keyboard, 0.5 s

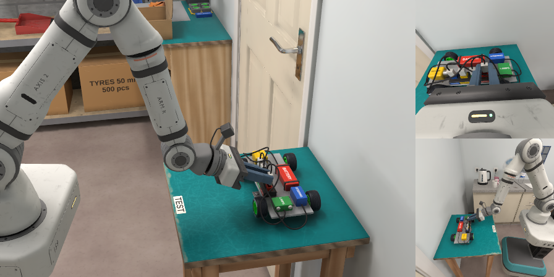R 131 697 1015, 90 41 17, 19 0 -98, 15. Camera 784, 0 50 86, 100 1 0

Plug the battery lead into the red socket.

> a1 f12 w2 x15
